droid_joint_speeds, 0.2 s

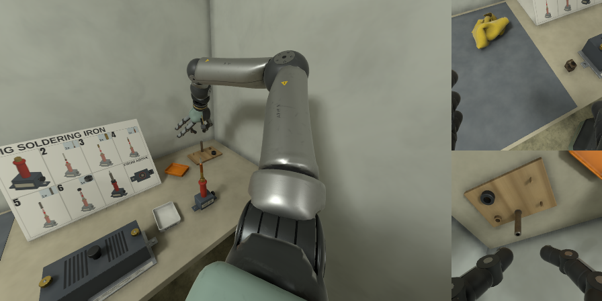R joints -7 124 -3 83 -65 16 51, 493 -700 184, 29 -31 -90, 73 69 0, 26, tips 0 -23 145, 23 100 131, 0 21 146, -23 102 129. L joints 88 65 -47 103 -83 21 168, 568 256 268, 42 -62 -67, -84 -53 -4, 126, tips 0 76 145, 23 -74 147, 0 -74 147, -23 -74 147. Torso joints 540. Base. Head -67 31. Camera 89 -83 510, 34 -79 -52, -92 -40 0

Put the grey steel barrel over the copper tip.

[-0.86, -0.04, 0.21, -0.72, 0.40, 0.15, -0.09, 0.79, 0.000, 0.000, 0.000, 0.000, 0.000, 0.000, 0.000, 0.000, 0.000, 0.000, 0.000, 0.000, 0.00, 0.00, 0.00, 0.01, 0.00, 0.00, 0.00, 0.00, 0.000, 0.000, 0.000, 0.000, 0.000, 0.000, 0.000, 0.000, 0.000, 0.000, 0.000, 0.000, 0.000, 0.000, 0.000, 0.00, 0.00, 0.00]
